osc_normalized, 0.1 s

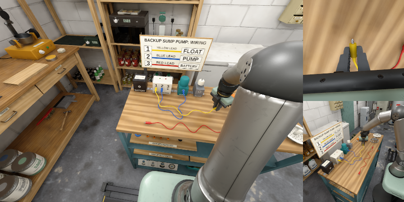R 483 -160 55, 6 -12 -99, -89 -46 0, 13. Base. Camera 11 160 581, 67 9 -74, 13 -99 0

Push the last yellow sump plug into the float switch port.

[0.047, 0.048, 0.052, 0.005, 0.007, 0.183, 1.00, 0.000, 0.000, 0.000]
